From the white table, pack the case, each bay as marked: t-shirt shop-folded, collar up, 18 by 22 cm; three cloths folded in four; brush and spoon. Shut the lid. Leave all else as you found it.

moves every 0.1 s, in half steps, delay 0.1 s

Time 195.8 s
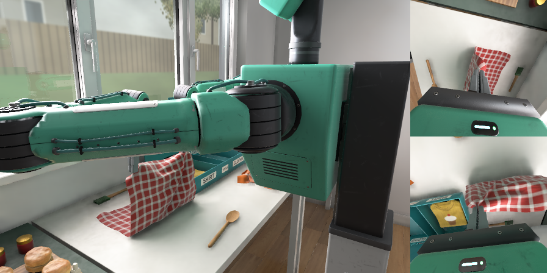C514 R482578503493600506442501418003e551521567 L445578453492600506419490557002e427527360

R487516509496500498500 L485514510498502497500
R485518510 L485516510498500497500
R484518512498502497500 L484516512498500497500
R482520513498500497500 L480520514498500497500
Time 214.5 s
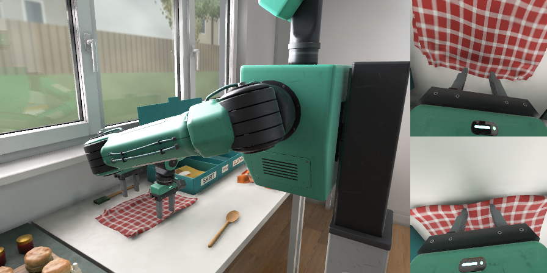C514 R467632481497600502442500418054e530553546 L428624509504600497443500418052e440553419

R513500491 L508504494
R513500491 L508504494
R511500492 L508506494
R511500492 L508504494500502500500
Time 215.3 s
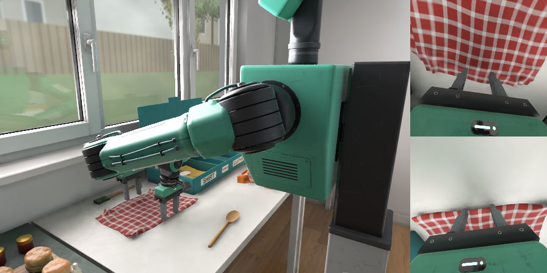C514 R471633478497600502442500418054e531554546 L430626507504600497442500419052e440555417

Le501496504
hold
L502498499
hold
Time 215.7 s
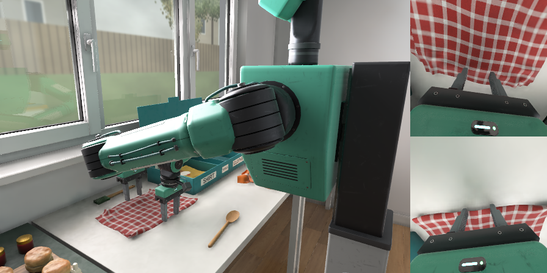C514 R471633478497600502442500418054e530554546 L430627507504600497442500419052e440554417

hold
R503494500 L502500499
R503490500 L503504498500500500503
R500488500 L503506498
R498488501 L503510498
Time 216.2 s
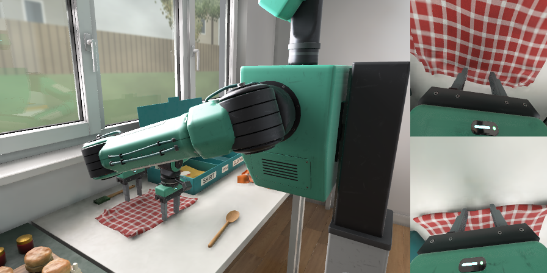C514 R471632478497600502442500418054e530553546 L430628507504600497442500419055e440555417

R493492505 L503512498
R489498508 L503514498
R492502506 L503512498
R497506502 L503510498
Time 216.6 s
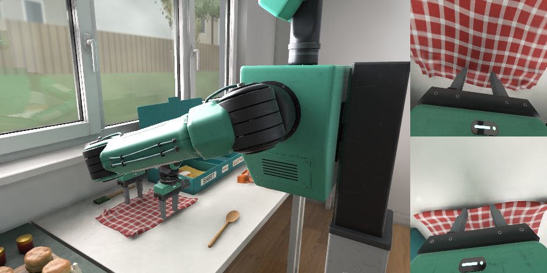C514 R469631479497600502442500418054e530553546 L431630506504600497442500419055e440556418

R500508500 L502506499
R502508499 L502504499
L502502499
hold
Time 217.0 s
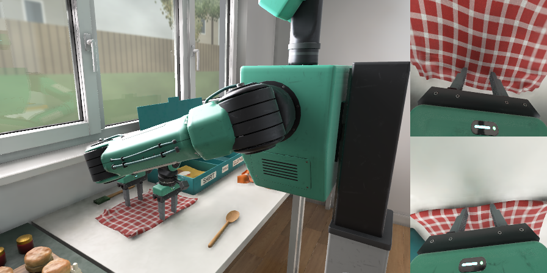C514 R469633480497600502442500418054e530554546 L431632506504600497442500419055e441557418

L502498499500498500497
hold
hold
hold
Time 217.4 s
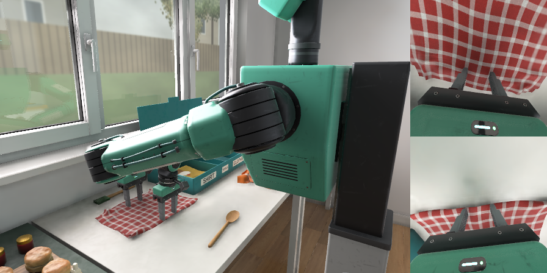C514 R469633480497600502442500418054e530554546 L431633506504600497443500418052e441557418

R502500499 L503500498
R502504499 L503504498
R502506499 L502506499500500500503
R500506500 L502508499
R500506500
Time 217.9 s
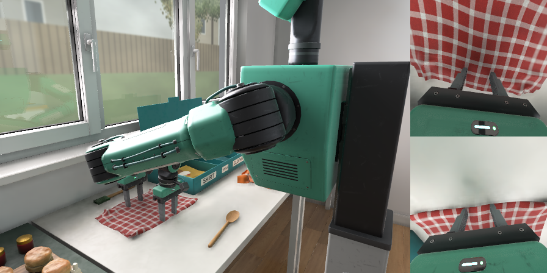C514 R469634479497600502442500418054e530554546 L431633506504600497443500418054e441558418

R501508502
hold
hold
R500506500500500500493 L502508499500500500493
hold
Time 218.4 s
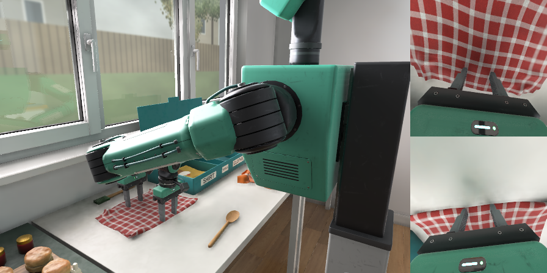C514 R469634479497600502442500418048e530554546 L431633506504600497443500418048e441558418

hold
hold
R501506502500500500496 L502506496500502500495
hold
hold
